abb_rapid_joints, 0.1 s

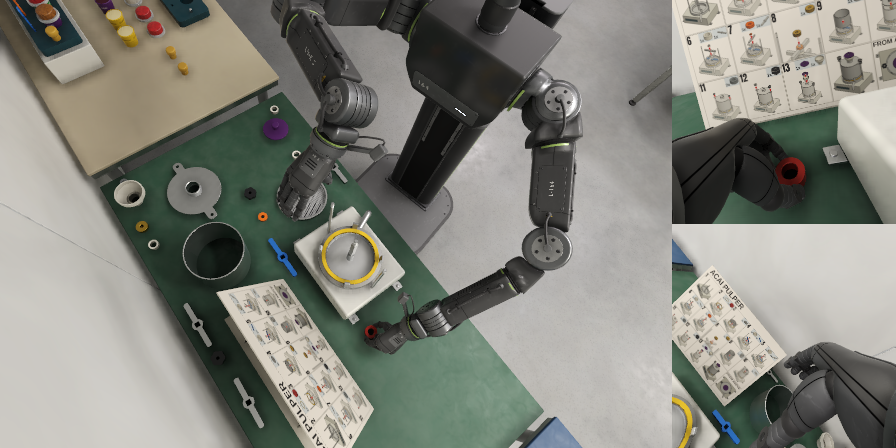R joints 115 20 -94 83 80 -81 65, 591 -25 1186, 0 0 -100, 100 0 0, 81, tips 13 -10 103, 18 89 104, 3 89 105, -11 90 102, -24 88 86. L joints 67 42 -104 63 104 -12 21, 632 245 773, 3 -45 -89, -100 -6 0, 17, tips 13 -18 105, 13 -60 105, 5 -36 63, -8 -34 56, -18 -33 50. Torso joints 732. Base. Camera 822 175 1844, -31 -19 -93, -66 75 7
T_ROB_R: MoveAbsJ [115.4,19.7,-94.4,83.5,79.9,-80.6,65.1], vmax, fine, tool0;
T_ROB_R: g_MoveTo 80.6;
T_ROB_R: Set_thumb [12.6,-10.3,103.3];
T_ROB_R: Set_index [17.7,89.0,104.3];
T_ROB_R: Set_middle [3.3,89.5,105.3];
T_ROB_R: Set_ring [-10.5,89.9,102.2];
T_ROB_R: Set_little [-23.7,87.8,85.8];
T_ROB_L: MoveAbsJ [67.2,42.5,-104.2,62.6,103.6,-11.8,21.2], vmax, fine, tool0;
T_ROB_L: g_MoveTo 17.1;
T_ROB_L: Set_thumb [13.0,-18.4,104.7];
T_ROB_L: Set_index [12.7,-60.0,105.3];
T_ROB_L: Set_middle [5.5,-36.2,62.7];
T_ROB_L: Set_ring [-8.1,-34.1,55.8];
T_ROB_L: Set_little [-18.0,-32.9,50.1];
Set_torso [732.0];
Set_base [0.0,0.0,0.0];

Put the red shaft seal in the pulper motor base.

T_ROB_L: g_MoveTo 0.4;
T_ROB_L: Set_thumb [13.5,-31.0,101.7];
T_ROB_L: Set_index [14.2,-47.8,102.3];
T_ROB_L: Set_middle [5.5,-36.2,60.2];
T_ROB_L: Set_ring [-8.1,-34.1,53.8];
T_ROB_L: Set_little [-17.5,-32.9,48.6];
Set_base [-0.1,-0.1,0.0];
